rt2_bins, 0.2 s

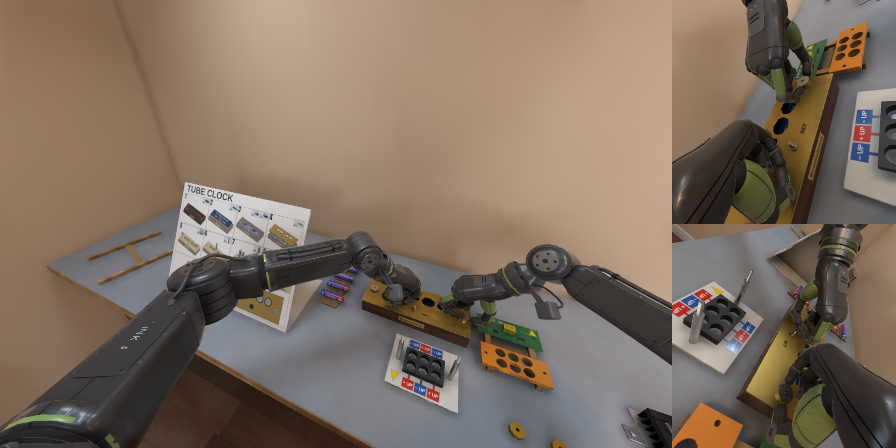R 534 -193 838, 0 0 -100, 22 98 0, 15, tips 17 25 106, 17 68 107, 6 43 67, -9 40 60, -21 40 54. L 552 -54 830, 2 -3 -100, -53 85 -3, 0, tips 18 -40 101, 20 -55 102, 7 -44 72, -10 -41 64, -21 -40 58. Base. Camera 107 18 1326, 84 18 -52, 21 -98 0

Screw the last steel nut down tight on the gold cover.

0 128 128 128 128 127 132 214 128 128 128 128 128 128 128 128 130 127 129 130 128 129 130 128 128 128 128 128 128 249 128 128 128 128 128 128 128 128 128 128 128 128 128 128 128 128 128 128
